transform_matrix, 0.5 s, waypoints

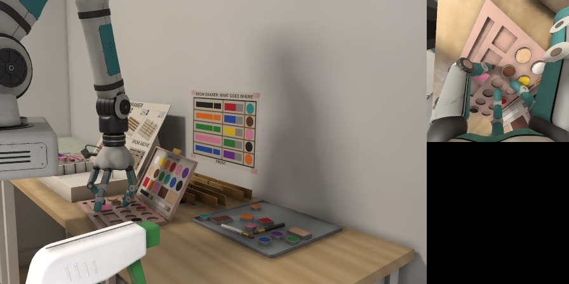R 328 217 32, 0 0 -100, 97 -25 0, 50, tips 0 -33 146, 113 -36 129, 20 27 147, -20 27 146, -113 -36 129. Base. Camera 111 -809 347, 44 89 -15, 90 -44 2
matrix: 0.250 0.968 -0.003 0.328 0.968 -0.250 0.000 0.217 -0.001 -0.003 -1.000 0.032; gripper: 0.050; thumb: 0.000 -0.033 0.146; index: 0.113 -0.036 0.129; middle: 0.020 0.027 0.147; ring: -0.020 0.027 0.146; little: -0.113 -0.036 0.129
base: 0.000 0.000 0.000

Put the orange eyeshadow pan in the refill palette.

matrix: 0.250 0.968 -0.002 0.328 0.968 -0.250 0.000 0.208 0.000 -0.002 -1.000 0.032; little: -0.112 -0.036 0.130
